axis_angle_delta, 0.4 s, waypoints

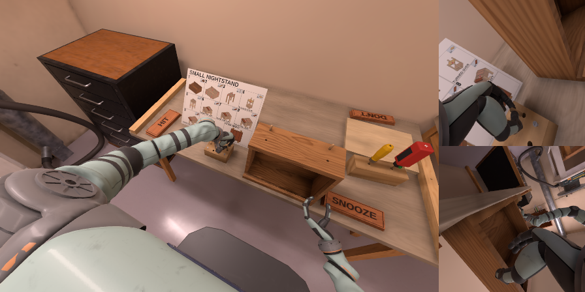R 428 -173 820, 96 2 28, -3 100 2, 42, tips 13 12 105, 17 67 106, 3 67 106. L 533 236 790, 0 -1 -100, -91 42 0, 0, tips 14 -28 90, 16 -46 91, 6 -37 58. Base. Head 27 50. Camera 89 35 1440, 53 29 -80, 45 -89 -3

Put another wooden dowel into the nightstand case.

right position: 0.0 0.0 0.0; gripper: 4.2; thumb: 0.0 0.0 0.0; index: 0.0 0.0 0.0; middle: 0.0 0.1 0.0
left position: -0.8 -4.5 13.3; rotation: 0.22 -0.02 -0.98 5.6; gripper: 0.0; thumb: 0.0 -0.2 -0.1; index: 0.0 0.2 -0.1; middle: 0.0 0.0 0.0
base: 0.0 0.0 0.0
head: -0.1 0.0
